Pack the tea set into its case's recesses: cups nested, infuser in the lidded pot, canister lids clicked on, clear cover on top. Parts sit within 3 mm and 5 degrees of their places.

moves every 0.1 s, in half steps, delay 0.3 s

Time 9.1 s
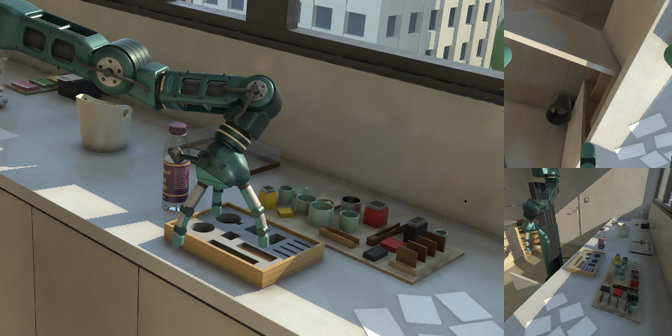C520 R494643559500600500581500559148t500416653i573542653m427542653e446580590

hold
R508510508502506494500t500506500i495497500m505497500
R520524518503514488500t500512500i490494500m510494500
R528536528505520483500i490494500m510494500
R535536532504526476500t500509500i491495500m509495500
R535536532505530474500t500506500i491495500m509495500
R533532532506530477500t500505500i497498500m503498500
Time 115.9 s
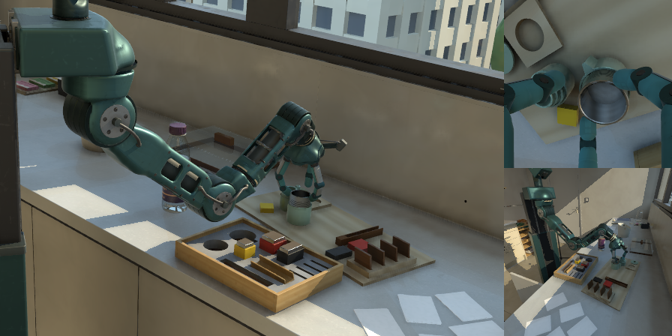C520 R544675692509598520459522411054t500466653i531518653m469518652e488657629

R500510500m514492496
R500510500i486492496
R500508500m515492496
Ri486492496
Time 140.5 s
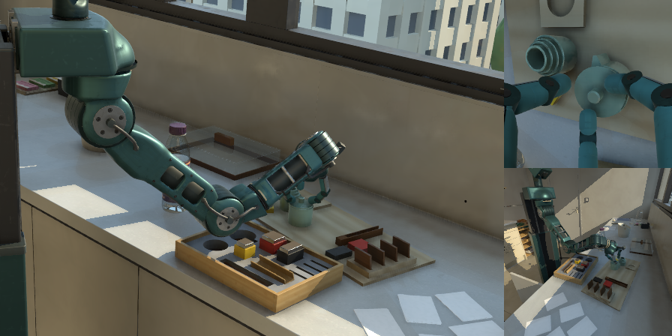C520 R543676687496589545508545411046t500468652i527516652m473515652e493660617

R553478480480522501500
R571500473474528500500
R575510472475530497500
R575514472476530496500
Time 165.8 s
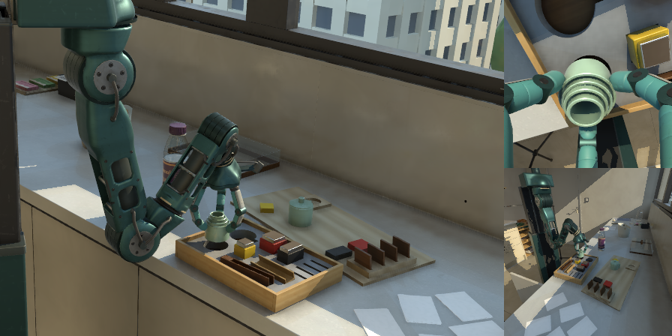C520 R492676636500600501492501400049t500467652i528516652m472516651e451666595

hold
R500502500
R500508500
R500512500
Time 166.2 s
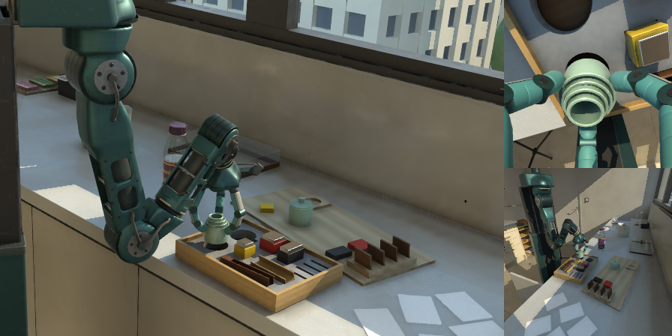C520 R492676636500600501492501400049t500467652i528516652m472516651e451666595

R500512500
R500510500
R500510500
R500510500
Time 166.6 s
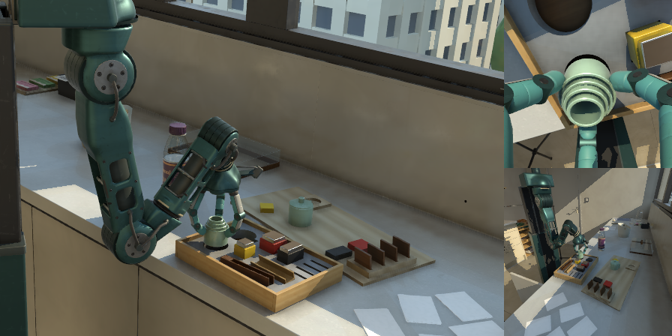C520 R492678636500600501492501400049t500467652i528516652m472516651e450666595

R500512500
R500510500
R500510500
R500510500
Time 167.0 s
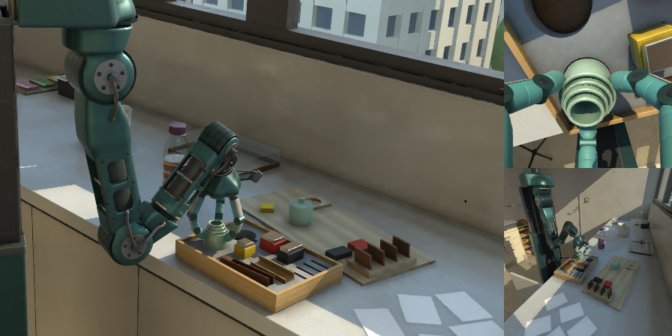C520 R492680636500600500492500400049t500467652i528516652m472516651e449667594

R500512500
R500510500
R499510498
R500510500
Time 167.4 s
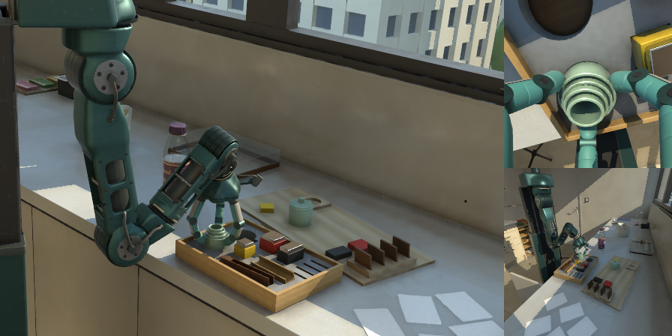C520 R492683636500600501492501400049t500467652i528516652m472516651e446667593

R500506500
hold
hold
Rt500508498i490494497m510494497
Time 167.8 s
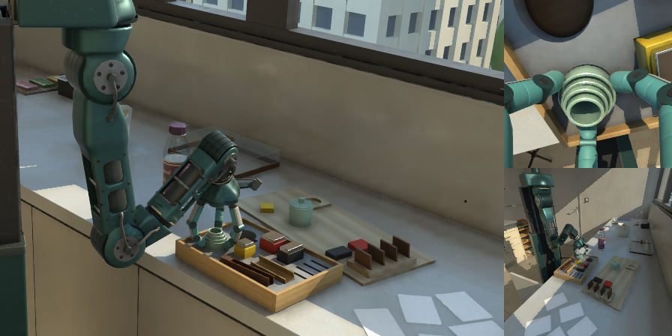C520 R492685636500600501492501400049t500467652i528516652m472516651e445667592

R502500499t500501500i500500501m501500500
R502498499t500499500i501500500m499500500
R502496499t500499500i501501500m499501500
R502488499t500498499i502501499m499501499
R502478499t500498500i503501500m498501500
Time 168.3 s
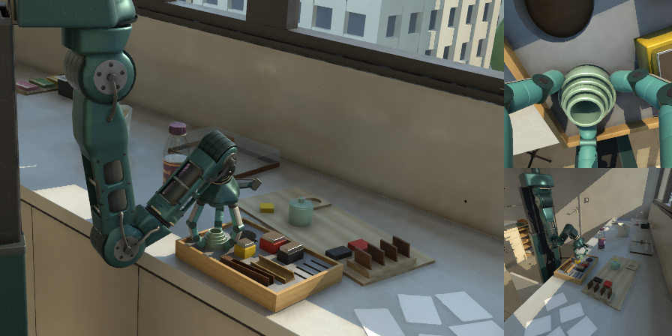C520 R492685636500600500492500400051t500465652i528516652m471517652e445667592

R500466500t500494500i506504500m495503500
R501462502t500496501m495503501
R506466508
R514474514500500500500
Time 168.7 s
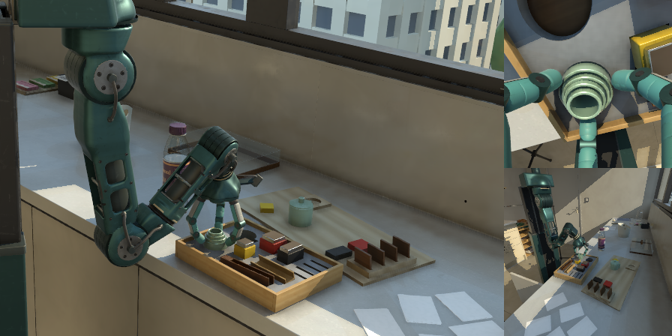C520 R492682636500600500492500400055t500463652i530518652m469518652e447667593

R526476525503494495500
R539478538506488492500
R556484555503480495500
R571492571500476500500
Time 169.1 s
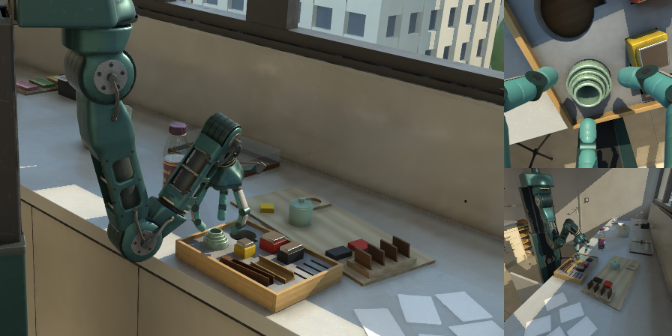C520 R495674639502600501493502400065t500459653i535520652m465520652e455665598

R580498579495472504500t500499500
R581502581494472505500
R581502581497472503500
R580504579500474500500
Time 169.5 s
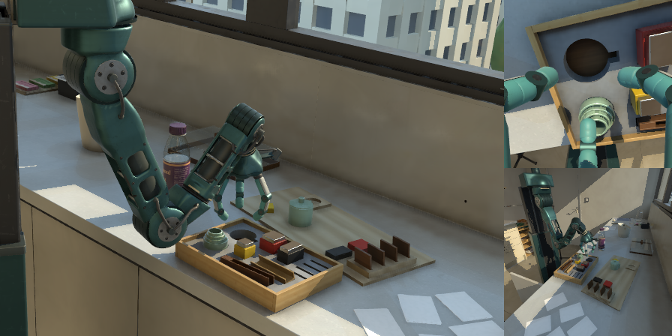C520 R507672650503600503507502400065t500459653i535520652m465520652e464661604

R580504579502474499500
R580504579502474499500
R575504576502474499500
R568504568502476499500
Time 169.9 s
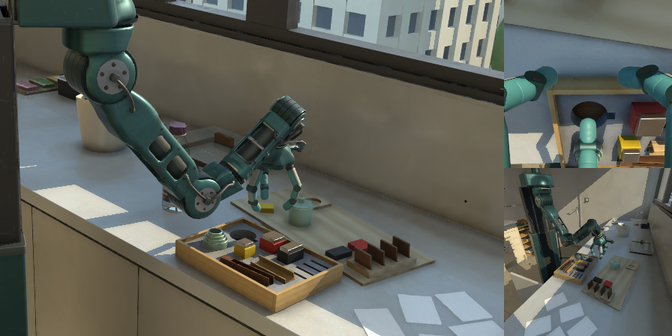C520 R526673669500600500529500404066t500458653i535520652m465520652e484646620

R554502554502482499500
R540502540502486499500
R522502521
R508500506
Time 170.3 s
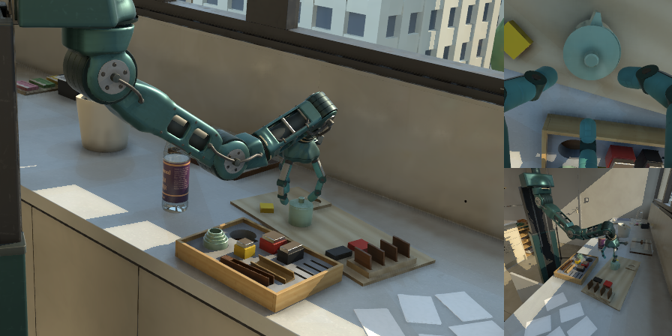C520 R540674684499600499544500410066t500458653i535520652m465520652e496628630

hold
hold
hold
hold
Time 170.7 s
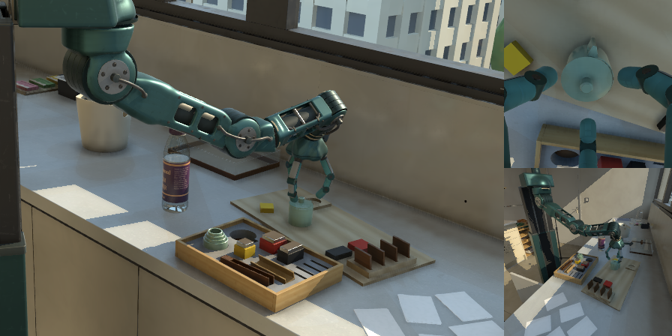C520 R543674686500600500547500412066t500458653i535520652m465520652e498622632

hold
R500502500
hold
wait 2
R500518500t500499500i502501500m498501500
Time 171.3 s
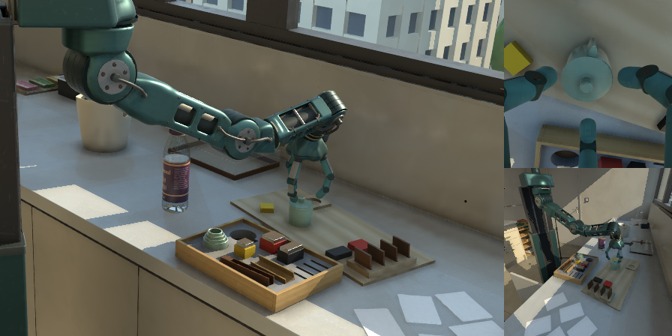C520 R543674686500600500547500412066t500458653i535520652m465520652e498622632

R499536498
R499542498
R500534500
R501524502
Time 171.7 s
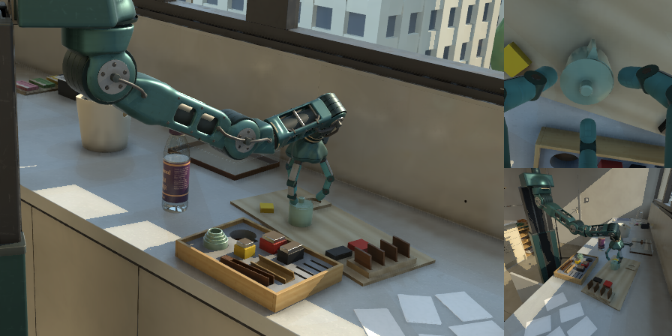C520 R543677686500600500547500412067t500458653i536521652m464521652e498622632

R500518500
R500510500
hold
hold
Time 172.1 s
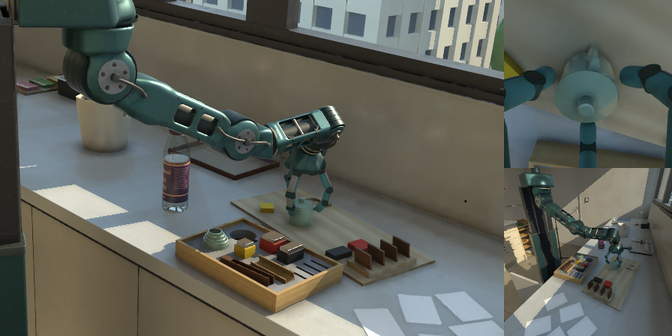C520 R543684686500600500547500412069t500458653i537521652m463521652e498623632

hold
Rt500506500i496497500m505497500
Rt500511500i491495500m509495500
Rt500505499i494497499m506496499
Rt500501500i499500500m501500500
Rt500505499i495497499m505497499
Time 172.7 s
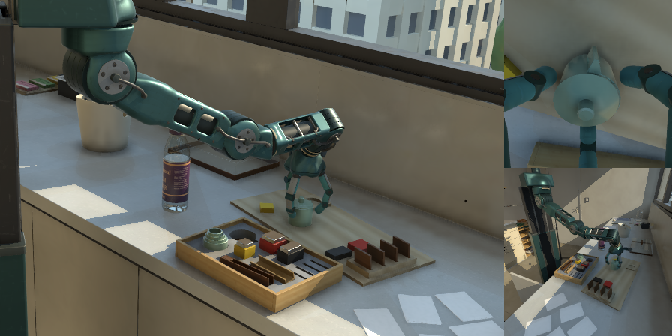C520 R543684686500600500547500412064t500460653i535520652m465520652e498623632

Rt500514497i486492496m514492496
Rt500521493i477486491m524486490
Rt500522492i475485489m525486489
Rt500521492
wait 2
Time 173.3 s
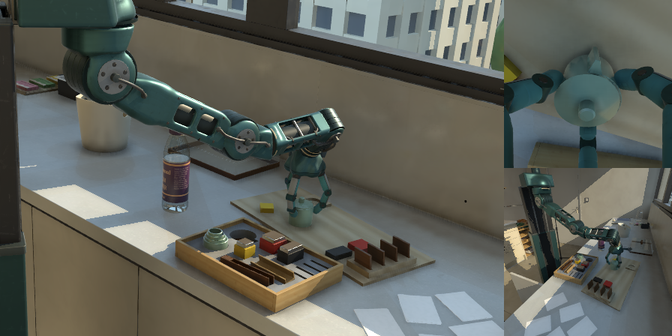C520 R543684686500600500547500412053t500466652i531518652m470517652e498623632

hold
hold
R500498500
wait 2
R501490494502514499500
R500484487502528499500
R497486484500536500500
R497488484500536500500
R499492486500536500500
R499496486500536500500
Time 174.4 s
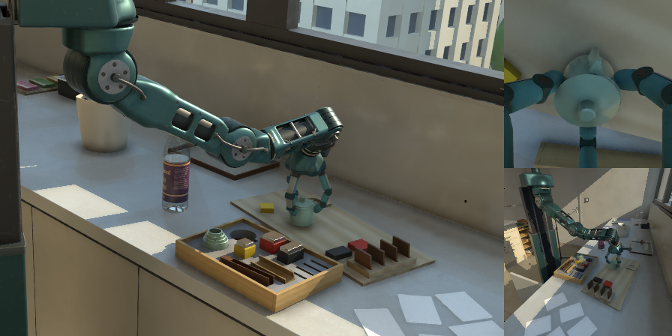C520 R543682685500600501536501407053t500466652i531518652m470517652e495630629

R499500486500536500500
R497500484500536500500
R497502484500534500500
R499502486500534500500
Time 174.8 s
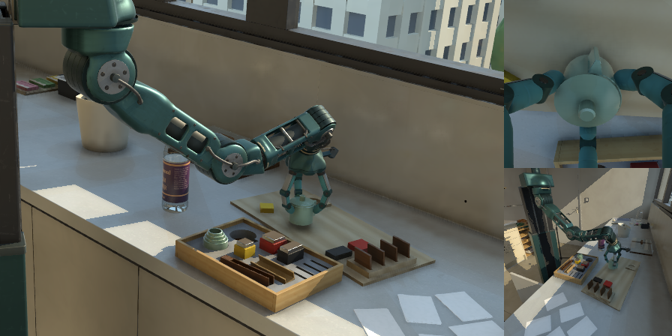C520 R543681682500600501510501400053t500466652i531518652m470517652e491637626

R499504486500536500500
R499504486500536500500
R499504486500536500500
R499504486500534500500
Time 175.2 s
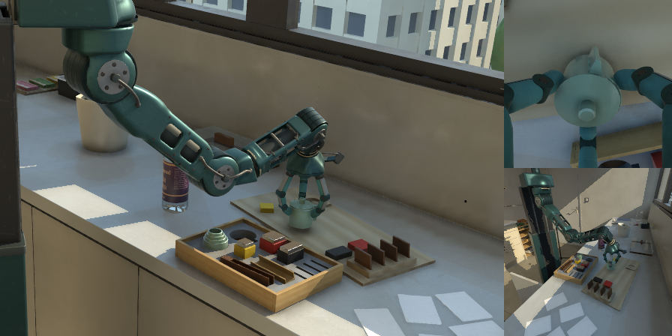C520 R542682679500600501487501401053t500466652i531518652m470517652e488641624

R499506486499534498500
R499506486499534498500
R498504491500522500500
hold
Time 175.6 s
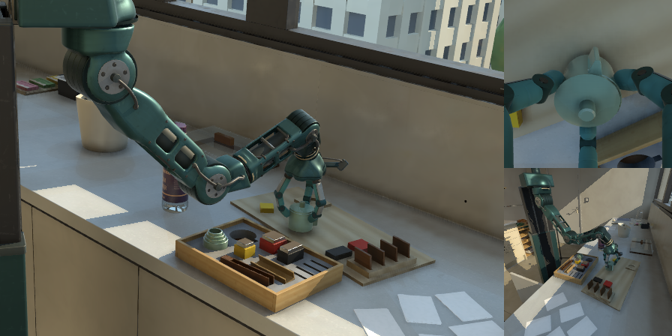C520 R542683675500600501459501409053t500466652i531518652m470517652e483646621

hold
Rt500515495i481489493m518490493
R500496500t500505498i493496498m507496498
Rt500499500i501500500m499500500
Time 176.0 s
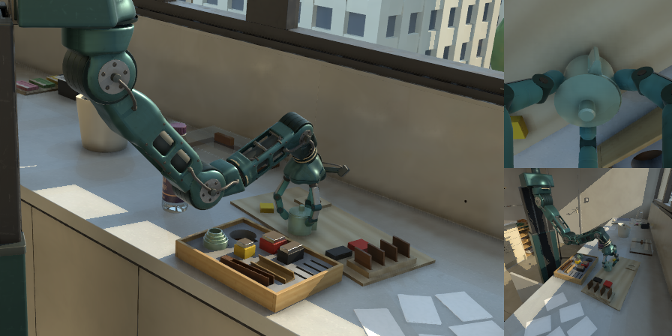C520 R542684674500600501448501415053t500466652i531518652m470517652e482647621

R500490500t500499500
R500470500t500499500i501501500m498501500
R500446500500498500500t500498500i502501500m498501500
R499434498500488500500t500494500i505503500m495503500
R499438498501478502500t500490500i508505500m492505500
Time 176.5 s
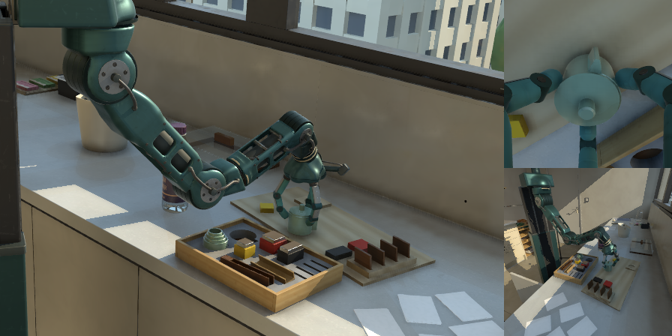C520 R542681674500600501448501415058t500463653i533519652m468518652e483646621

R502458499501470502500i506503500
R502482499501464502500m495503500
R499498498503460500500
R499504498503460500500
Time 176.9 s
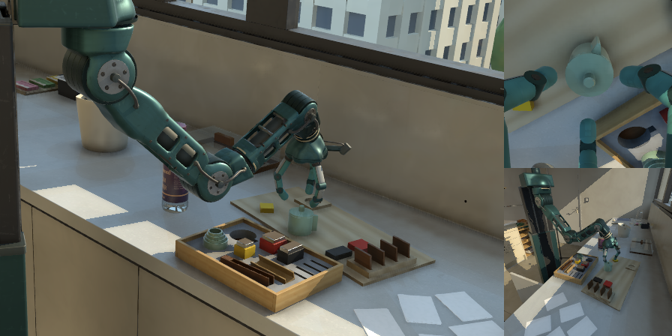C520 R542669674500600502460502408073t500455652i539523652m462522652e487642623

R502504499503462500500
R502504499503462500500
R500506500503460500500
R500508500504460499500
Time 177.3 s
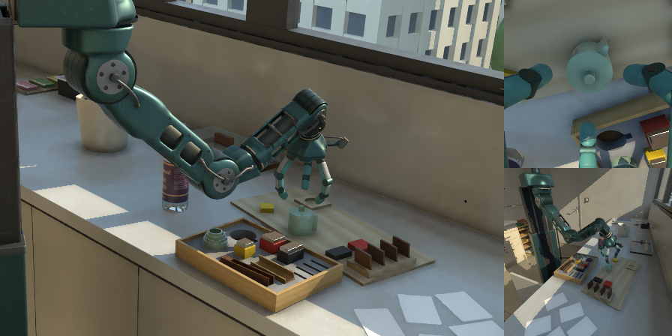C520 R542669674500600503488503401076t500453652i540523652m460523652e490640622

R502506499504462499500
R500506500503462500500
R500506500503460500500
R502506499504460499500
